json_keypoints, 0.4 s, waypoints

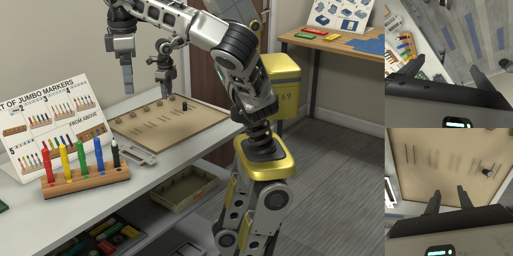R 255 -474 145, 0 0 -100, -50 -86 0, 40. L 389 259 517, 0 0 -100, 0 100 0, 110. Base. Camera 361 1324 935, -10 -88 -47, -99 14 -4
{"right": {"points": [254.9, -473.7, 265.3, 270.2, -447.9, 145.3, 240.0, -499.8, 145.3]}, "left": {"points": [389.4, 259.2, 636.8, 389.4, 324.1, 516.7, 389.5, 194.1, 516.8]}, "base": [0.0, 0.0, 0.000]}

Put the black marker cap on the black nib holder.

{"right": {"points": [170.9, -589.9, 217.1, 185.7, -563.9, 97.1, 156.0, -615.9, 97.1]}, "left": {"points": [389.5, 259.2, 636.5, 389.6, 324.2, 516.6, 389.7, 194.2, 516.5]}}
